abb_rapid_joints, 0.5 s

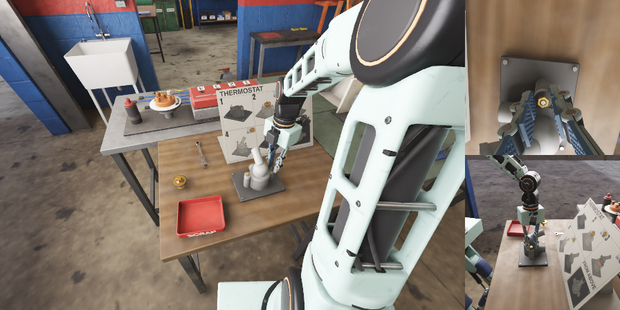R joints 12 16 10 113 -3 51 53, 452 -24 958, -1 0 -100, -81 -59 1, 21. Torso joints 321. Base. Camera 1 133 1459, 71 -1 -71, -2 -100 0
MoveAbsJ [11.7,16.1,9.7,113.2,-3.5,51.3,53.5], vmax, fine, tool0;
g_MoveTo 21.4;
Set_torso [320.5];
Set_base [0.0,0.0,0.0];

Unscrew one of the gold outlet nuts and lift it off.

MoveAbsJ [1.7,14.8,-1.9,114.9,0.6,50.4,116.1], vmax, fine, tool0;
g_MoveTo 22.0;
